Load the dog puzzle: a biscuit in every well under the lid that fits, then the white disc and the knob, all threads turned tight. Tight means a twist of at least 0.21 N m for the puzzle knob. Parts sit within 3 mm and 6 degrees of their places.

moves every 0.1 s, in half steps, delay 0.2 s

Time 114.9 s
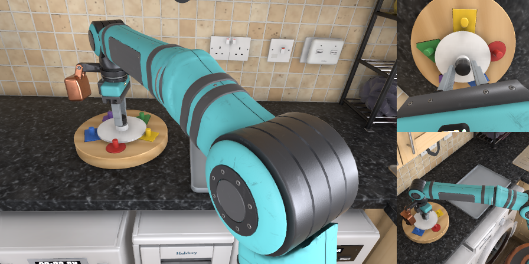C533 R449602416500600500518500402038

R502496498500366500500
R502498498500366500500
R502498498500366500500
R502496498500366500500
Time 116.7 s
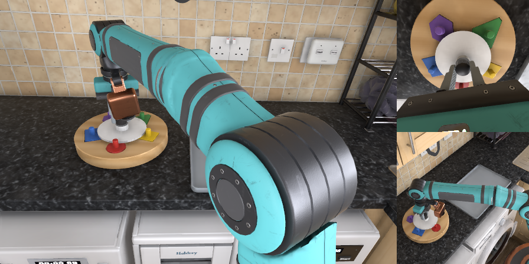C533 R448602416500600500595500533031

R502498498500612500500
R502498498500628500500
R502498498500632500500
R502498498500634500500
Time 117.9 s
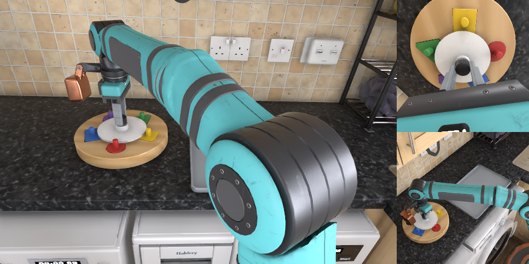C533 R448602416500600500478500402031

R502498498500634500500
R502498498500634500500
R502498498500634500500
R502498498500634500500
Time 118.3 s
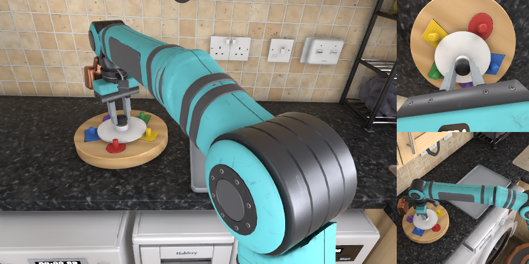C533 R449603416500600500408500460031

R502498498500634500500
R502498498500634500500
R502498498502634500500
R502498498502634500500
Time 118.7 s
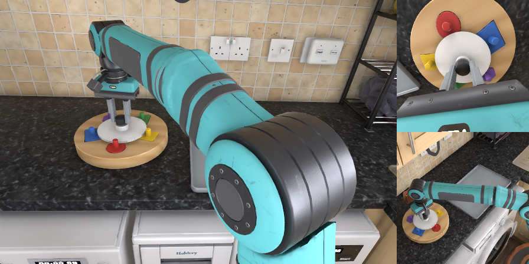C533 R448603416500600500405500531031

R502498498500634500500
R502498498500634500500
R502498498500634500500
R502498498500634500500
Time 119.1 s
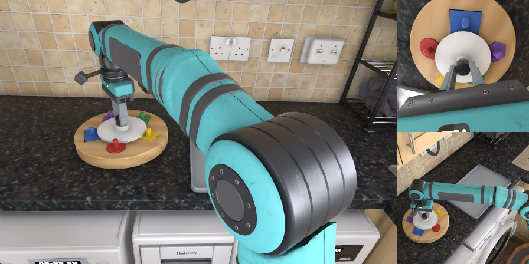C533 R448603416500600500459500591031

R502498498500634500500
R502498498500634500500
R502498498502604500500
R502498498502560500500
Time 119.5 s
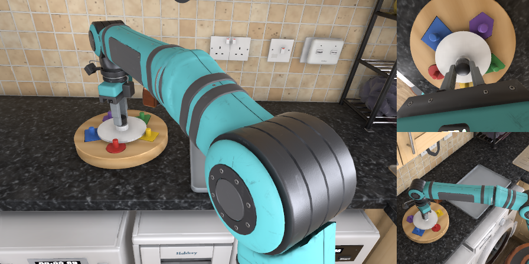C533 R448603416500600500540500592031

hold
hold
hold
R502498498500500500510
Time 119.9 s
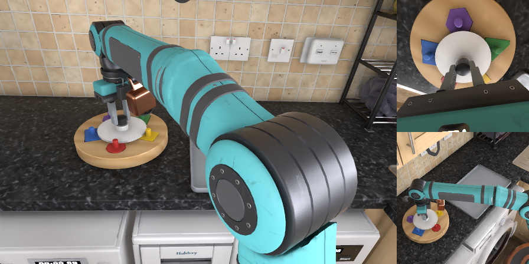C533 R448603416500600500570500571031

R502498498500500500507
hold
R502496498502472500500
R502496498502426500500
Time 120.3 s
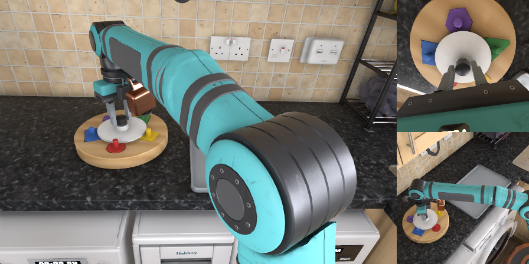C533 R448603416500600500570500571038

R502496498500388500500
R502498498500370500500
R502498498500366500500
R502496498500366500500
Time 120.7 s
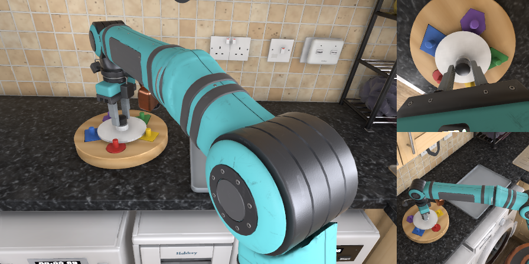C533 R449603416500600500521500598038

R502496496502366500500
R502496498502366500500
R502496498502366500500
R502496498500366500500
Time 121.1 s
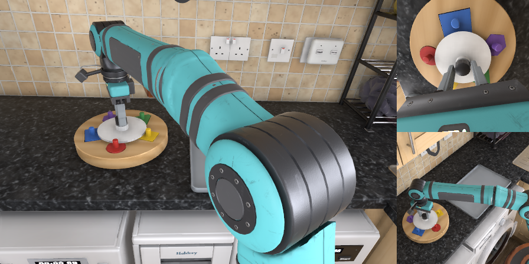C533 R449603416500600500442500581038

R502498498500366500500
R502498498500366500500
R502496498500366500500
R502496498500366500500
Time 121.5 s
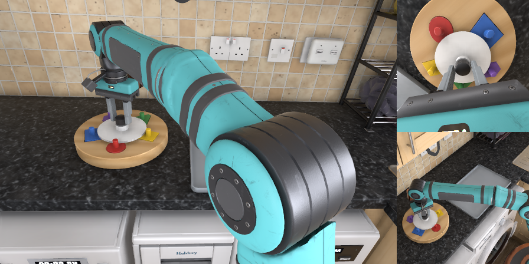C533 R449603416500600500401500511038

R502496498500366502500
R502498498500368502500
R502498498500368502500
R502498498500366500500
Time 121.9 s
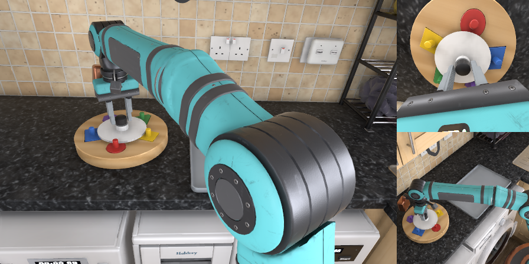C533 R449603416500600500425500434038

R502496498500366500500
R502496498500366500500
R502496498500366500500
R502498498500366500500
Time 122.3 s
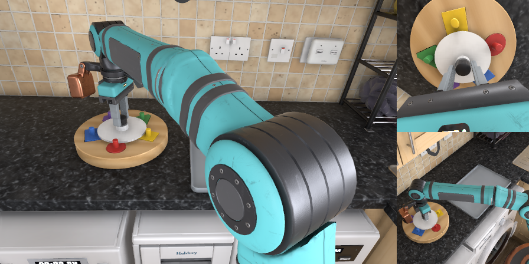C533 R449603416500600500498500400038

R502498498500366500500
R502498498500366500500
R502496498500366500500
R502496498500366500500
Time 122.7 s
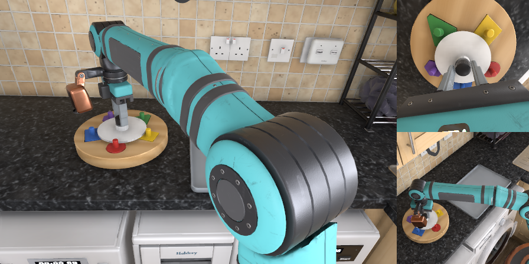C533 R449603416500600501572500431038

R502496498500366500500
R500498498500366498500
R500498496500396498500
R500498496500440498500
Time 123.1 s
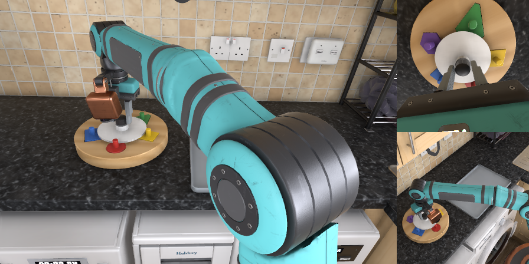C533 R449603416500600501599500517038

R502496498
R502496498500496500500
hold
R502496498500500500490
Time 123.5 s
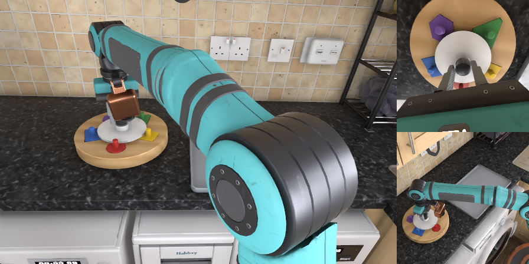C533 R448603416500600500594500533038

hold
hold
R502496498500530500500
R502498498500574500495
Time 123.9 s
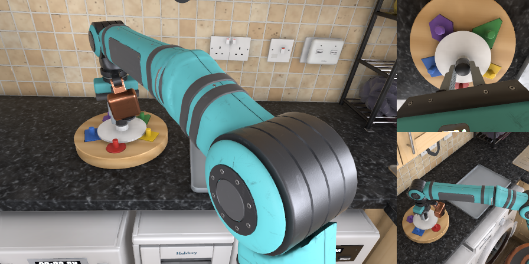C533 R448603416500600500594500533031

R502498498500612500500
R502498498500630500500
R502498498500634500500
R502498498500634500500
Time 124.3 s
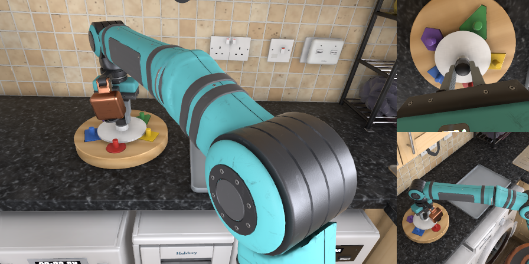C533 R448603416500600500594500467031

R502498498500634502500
R502498498500634502500
R502498498502634500500
R502498498500634500500
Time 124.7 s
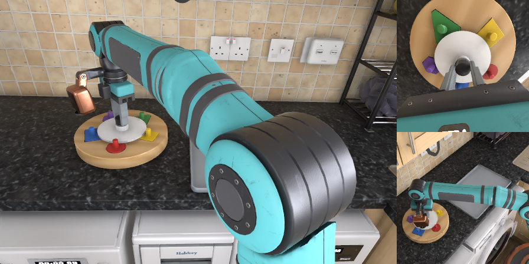C533 R448603416500600500548500413031

R502498498502634500500
R502498498502634500500
R502498498502634500500
R502498498502634500500
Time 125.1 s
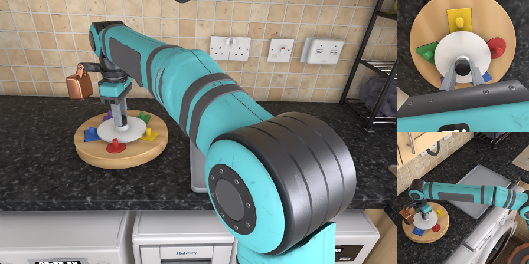C533 R448603416500600500458500409031

R502498498500634500500
R502498498500632500500
R502498498500632500500
R502498498500634500500
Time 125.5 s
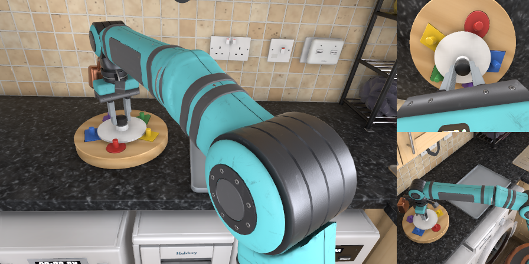C533 R448603416500600500405500469031

R502498498500634500500
R502498498500634500500
R502498498500634500500
R502498498500634500500
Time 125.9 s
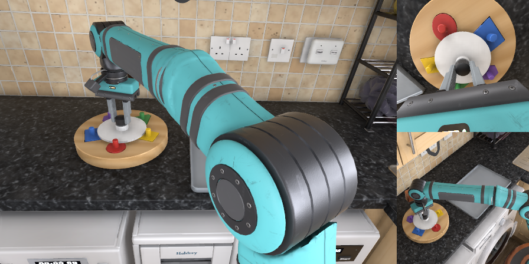C533 R448603416500600500408500540031

R502498498500634500500
R502498498500634500500
R502498498500634500500
R502498498500634500500
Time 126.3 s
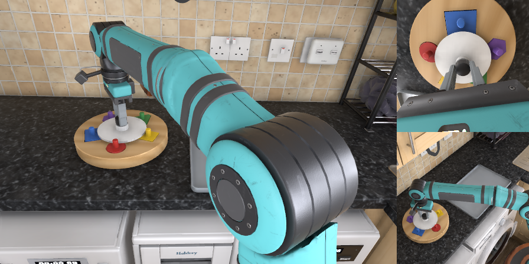C533 R448603416500600500468500595031

R502498498500634500500
R502498498500634500500
R502498498500604500500
R502498498500560500500
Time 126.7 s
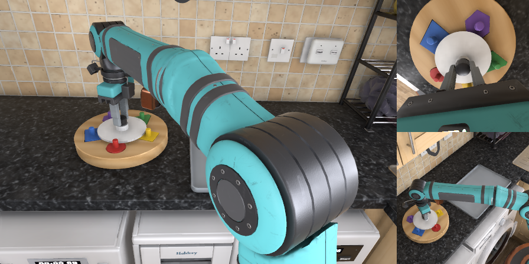C533 R448603416500600500549500587031

hold
hold
hold
R502498498500500500510
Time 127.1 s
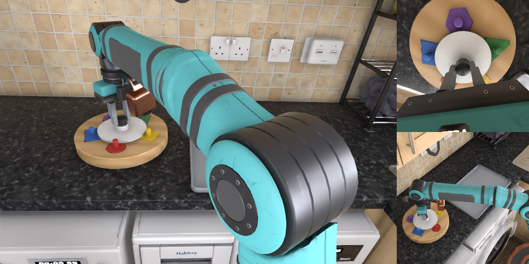C533 R448603416500600500570500572031

R502498498500500500507
hold
R502496498500472500500
R502496498500426500500
R502496498500388500500
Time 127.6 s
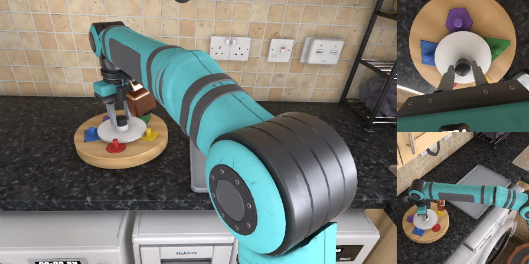C533 R448603416500600500569500572038

R502496498500370500500
R502496498500368500500
R502496498500366500500
R502498498500366500500
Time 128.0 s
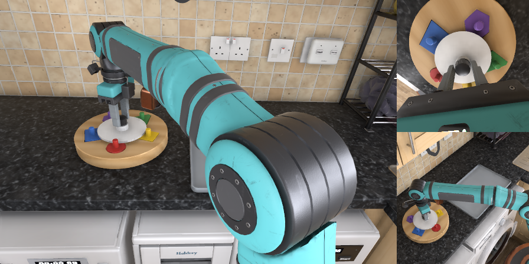C533 R449603416500600500510500599038

R502498496502366500500
R502496496502366500500
R502496496500366500500
R502496498500366500500
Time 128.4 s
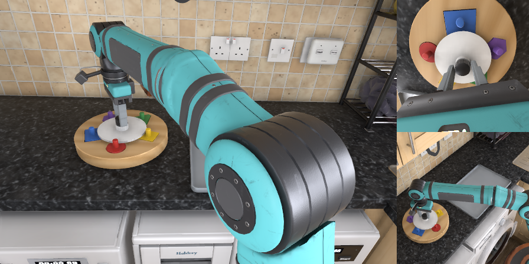C533 R449603416500600500433500575038

R502498500500366500500
R502496498500366502500
R502496498500368502500
R502498498500368500500
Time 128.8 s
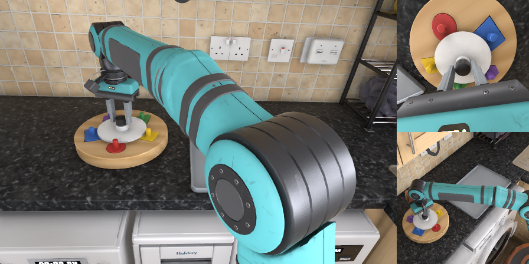C533 R449603416501600500400501501038

R502498498500366500500
R502498498500366500500
R502496498500366500500
R502496498500366502500
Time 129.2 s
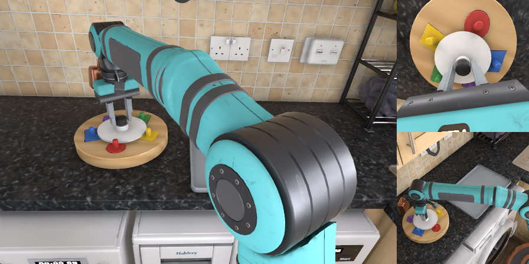C533 R449603416501600500432500427038

R502496498500366500500
R502496498500366500500
R502498498500366500500
R502498498498366500500
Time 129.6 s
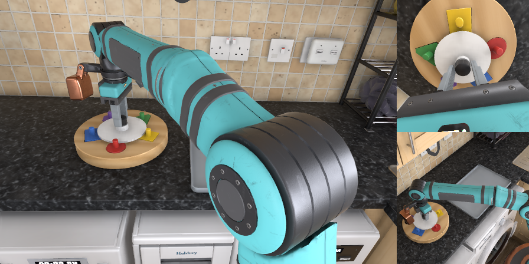C533 R449603416500600501508500400038

R502498498498368500500
R500496498500368500500
R500496498500366500500
R502496498500366500500
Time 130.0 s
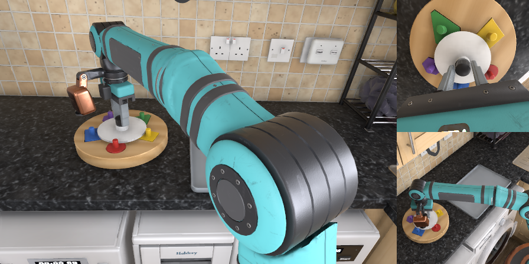C533 R449603416500600500579500439038

R502498498500366500500
R502498498500396500500
R502496498500440500500
hold
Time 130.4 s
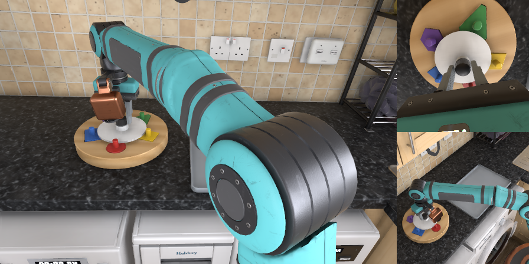C533 R449603416500600500599500517038

hold
hold
R502498496500500500490
hold
hold
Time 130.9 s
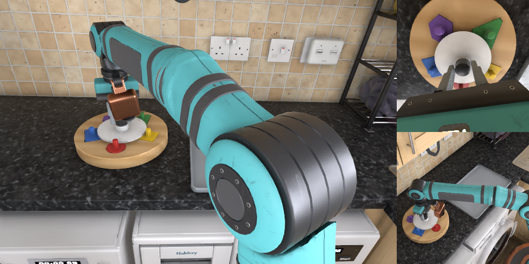C533 R449603416500600500595500533038

R502496498502500500495
hold
R502496498500530500500
R502496498500574500500
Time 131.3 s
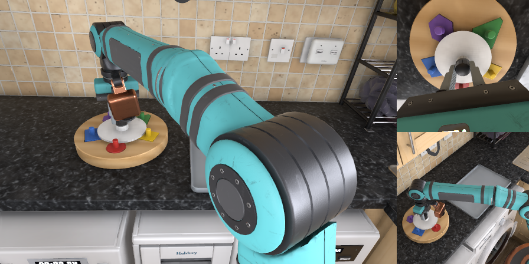C533 R448603416500600500594500533031

R502496498500612500500
R502496498500628500500
R502496498500632500500
R502496498500634500500
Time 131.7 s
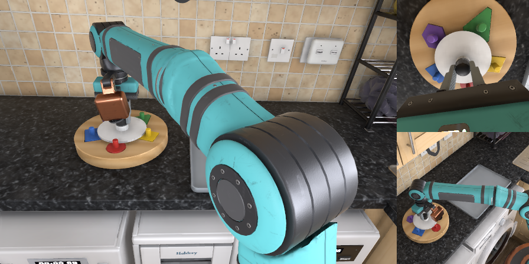C533 R448603416500600500597500477031

R502496498500634500500
R502496498500634500500
R502496498500634500500
R502496498500634500500
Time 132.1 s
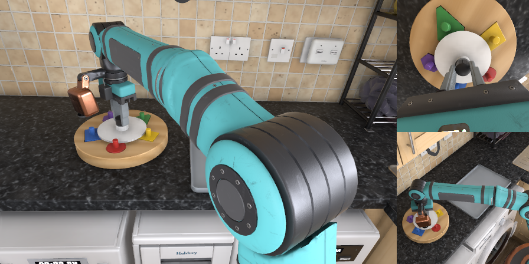C533 R449603416500600500549500413031

R502496498500634500500
R502496498500634500500
R502496498500634500500
R502496498500634500500
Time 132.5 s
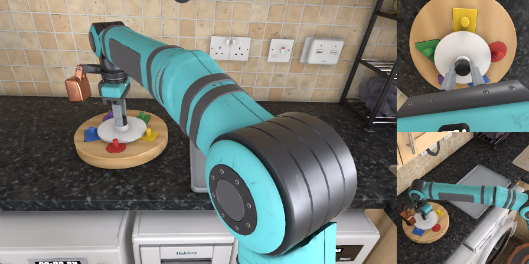C533 R449603416500600500478500402031

R502496498500634500500
R502496498500634500500
R502498498502634500500
R502498498502634500500
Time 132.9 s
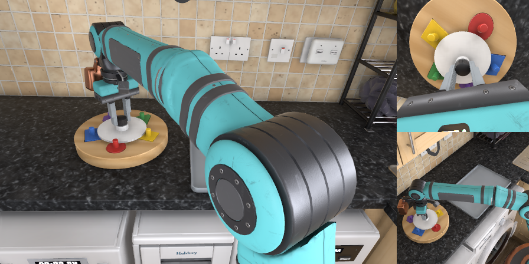C533 R449603416500600500413500450031

R502498498502634500500
R502498498500634500500
R502498498500634500500
R502498498500634500500
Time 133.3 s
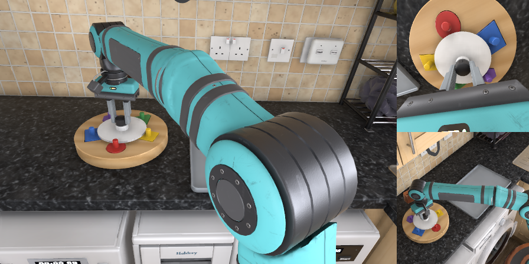C533 R448603416500600500409500541031

R502498498500634500500
R502498498500634500500
R502498498500634500500
R502498498500634500500
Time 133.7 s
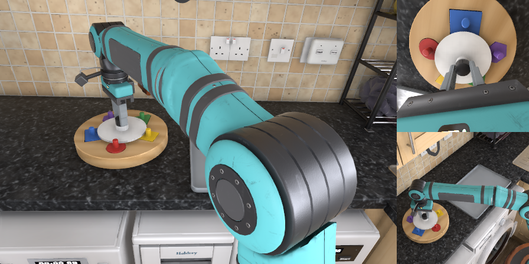C533 R448603416500600500459500591031

R502498498500634500500
R502498498500632500500
R502498498500604500500
R502498498500560500500
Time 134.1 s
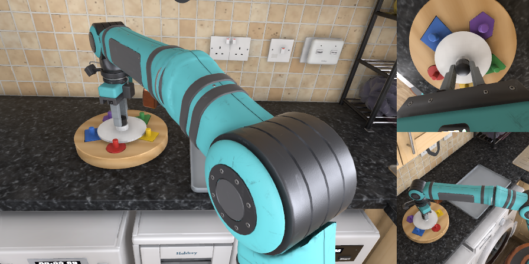C533 R448603416500600500549500587031

hold
hold
hold
R502496498500500500510
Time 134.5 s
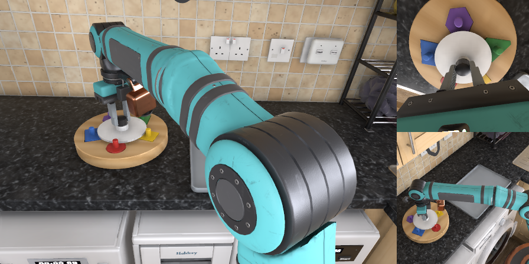C533 R448603416500600500570500572031

R502496498500500500507
hold
R502498498502472500500
R502498498502430500500
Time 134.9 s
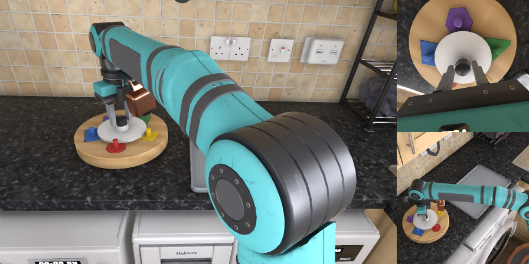C533 R449603416500600500570500572038

R502496498500394500500
R502496498500376500500
R502496498500372500500
R502498496500372500500
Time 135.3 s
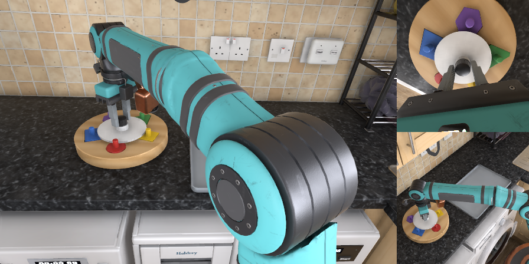C533 R449603416500600500523500597038

R502496496500372500500
R502498498500372500500
R502496498500372500500
R502498498502372500500
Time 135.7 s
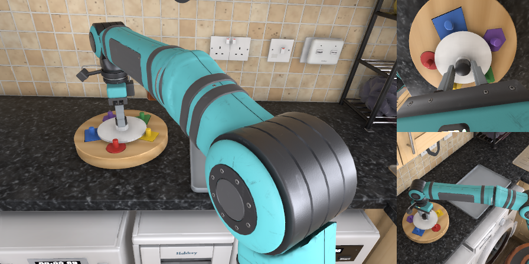C533 R449603416500600500455500589038

R502496498502372500500
R502496498500372502500
R502496498500372500500
R502498498500372500500
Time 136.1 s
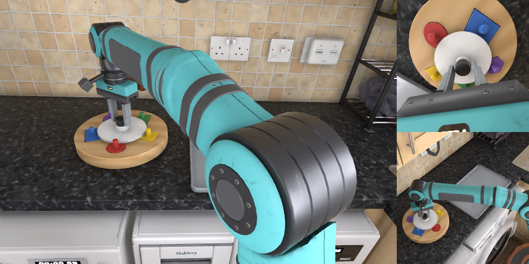C533 R449603416500600500405500530038

R502498498500372500500
R502496498500372500500
R502496498500372500500
R502496498500374502500
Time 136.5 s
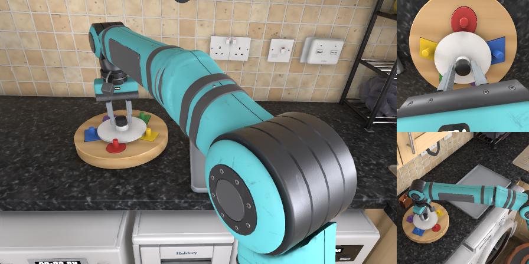C533 R449603416501600500412501453038

R502496498500374502500
R502498498500372500500
R502498498500372500500
R500498498500372500500
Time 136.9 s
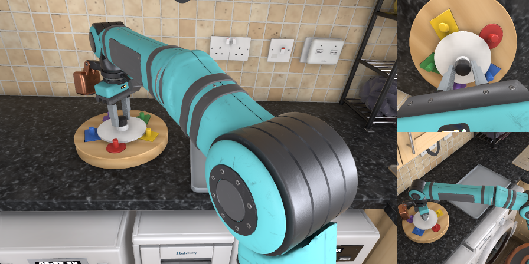C533 R449603416500600500471500404038

R502496498500372500500
R502496498500372500500
R502496498500400500500
R502498498500442500500
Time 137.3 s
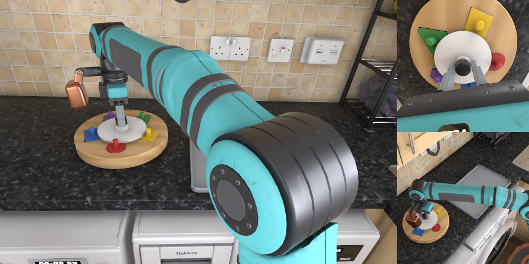C533 R449603416500600501548501412038

hold
hold
hold
R502496498500502500490
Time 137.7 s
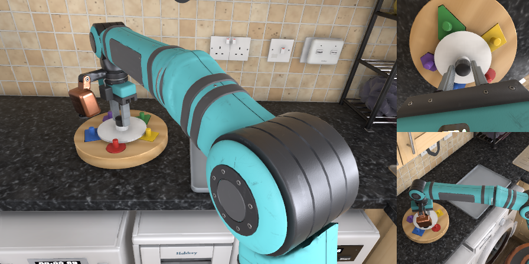C533 R449604416500600500576501435038

hold
hold
hold
hold
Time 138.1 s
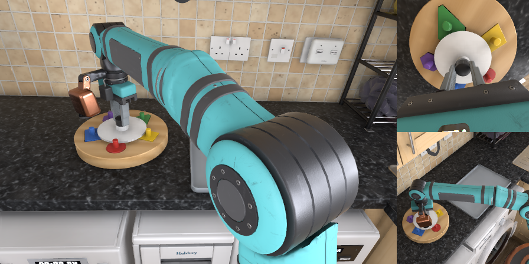C533 R449604416500600500575500434031

R502496498500528500495
R502496498500572500500
R502496498500612500500
R502496498500628500500
R502496498500632500500
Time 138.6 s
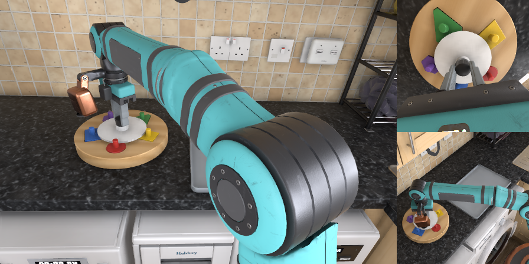C533 R449604416500600500556500417031

R502496498500632500500
R502496498500634500500
R502496498500634502500
R502496498500634502500
